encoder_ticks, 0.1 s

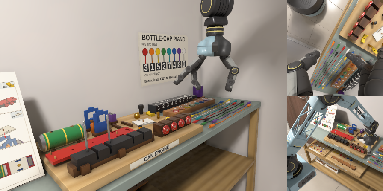R joints 27 36 8 109 -6 33 -50, 661 -221 171, 5 1 -100, 83 55 5, 83, tips 0 -60 176, 30 125 157, 0 46 178, -30 125 157. Torso joints 596. Camera 229 402 280, 80 -57 -19, -59 -81 -6
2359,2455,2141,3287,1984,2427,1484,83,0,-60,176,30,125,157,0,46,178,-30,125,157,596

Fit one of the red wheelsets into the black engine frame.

2291,2480,2108,3282,2019,2395,1616,71,0,-51,176,30,124,157,0,41,178,-30,124,157,596
